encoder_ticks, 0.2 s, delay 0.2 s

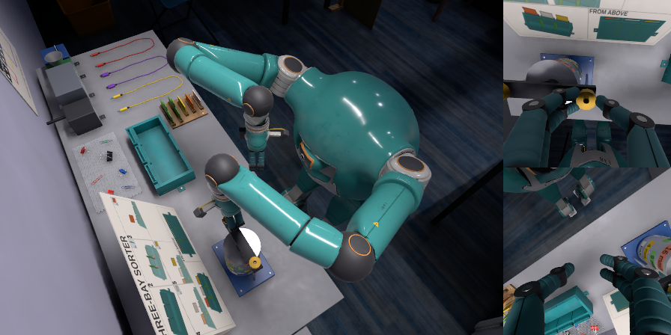R joints 130 59 -62 128 120 -96 48, 320 -79 217, 0 -1 -100, 59 81 0, 37, tips 0 -27 146, 12 27 147, -12 27 147. L joints 131 46 -76 92 -72 95 -18, 485 19 194, 1 1 -100, -7 -100 -1, 21, tips 0 20 145, 12 -19 146, -12 -18 147. Torso joints 381. Base. Camera 648 342 1007, -32 -43 -84, -81 59 0
3523,2725,1347,3509,3414,950,2594,37,0,-27,146,12,27,147,-12,27,147,3534,2571,1180,3100,1231,3131,1844,21,0,20,145,12,-19,146,-12,-18,147,381,0,0,2048

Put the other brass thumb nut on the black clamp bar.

3522,2725,1347,3509,3414,950,2594,37,0,-27,146,12,27,147,-12,27,147,3501,2567,1226,3108,1205,3156,1350,6,0,9,141,12,-10,144,-12,-7,143,381,0,0,2048
